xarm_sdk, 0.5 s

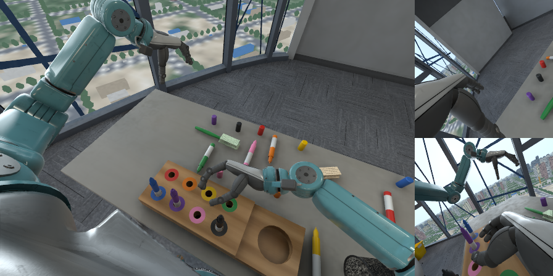R 320 137 97, -84 42 -35, 45 89 0, 34, tips 15 22 124, 21 71 125, 4 71 125. L 560 410 220, 14 -3 -99, -98 17 -14, 96, tips 15 12 123, 21 -106 124, 4 -106 125. Base. Head 32 51. Camera 162 41 536, 53 34 -77, 54 -84 0
right.set_servo_cartesian([319.6, 136.7, 97.2, -179.7, -69.5, 152.7])
right.set_gripper_position(302)
right.move_thumb(15.1, 22.2, 124.4)
right.move_index(21.4, 71.3, 125.3)
right.move_middle(4.0, 71.3, 125.4)
left.set_servo_cartesian([559.6, 410.0, 219.8, -171.8, -0.1, -99.9])
left.set_gripper_position(850)
left.move_thumb(15.2, 12.0, 123.1)
left.move_index(21.2, -105.7, 124.2)
left.move_middle(4.1, -106.2, 125.3)
base.move(0.0, 0.0, 0.0)
head.move(32.4, 50.8)

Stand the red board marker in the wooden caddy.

right.set_servo_cartesian([377.2, 30.2, 90.3, -187.0, -49.2, 166.3])
right.set_gripper_position(306)
right.move_thumb(15.2, 21.9, 124.5)
right.move_index(21.3, 71.7, 125.3)
right.move_middle(4.1, 71.4, 125.3)
left.set_servo_cartesian([559.4, 410.2, 220.1, -171.8, -0.1, -99.9])
